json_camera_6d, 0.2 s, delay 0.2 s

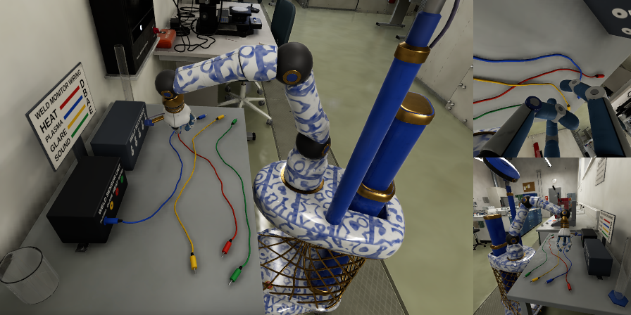R -198 -96 964, -6 40 91, 3 -91 41, 34, tips 0 29 102, 20 11 147, -20 11 146. Base. Camera 650, 7 -76 -65
{"arm": {"position": [-0.198, -0.096, 0.964], "rotation": [-0.997, -0.055, -0.045, 0.032, -0.913, 0.407], "gripper": 0.034, "thumb": [0.000, 0.029, 0.102], "index": [0.020, 0.011, 0.147], "middle": [-0.020, 0.011, 0.146]}, "base": [0.000, 0.000, 0.000]}

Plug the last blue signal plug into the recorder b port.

{"arm": {"position": [-0.184, -0.137, 1.026], "rotation": [-0.948, -0.252, 0.192, 0.310, -0.865, 0.395], "gripper": 0.033, "thumb": [0.000, 0.029, 0.102], "index": [0.020, 0.011, 0.147], "middle": [-0.020, 0.011, 0.146]}, "base": [0.000, 0.000, 0.000]}
